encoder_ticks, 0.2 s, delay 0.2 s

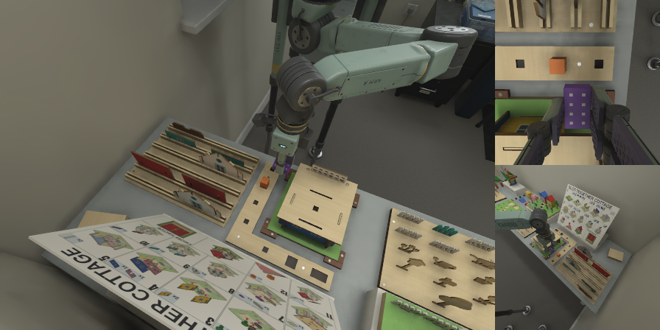R joints -71 104 79 114 72 93 45, 650 81 102, 0 -1 -100, -100 0 0, 25. Torso joints 607. Base. Camera 1004 153 621, -50 -24 -83, -43 90 -1
1246,3231,2951,3347,2872,3107,2556,25,607,0,0,2048

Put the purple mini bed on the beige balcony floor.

1254,3238,2952,3162,2885,3159,2725,1,607,0,0,2048
